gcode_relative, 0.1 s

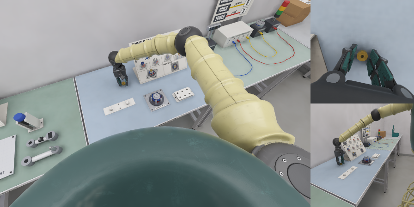R 828 86 26, -1 -1 -100, 8 100 -1, 40. Base. Head -12 60. Camera 116 -14 853, 50 -10 -86, -21 -98 0

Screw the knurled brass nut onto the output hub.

G91 G1 X0.5 Y-0.1 Z-0.5 A0.0 B0.0 C0.0 S17.9
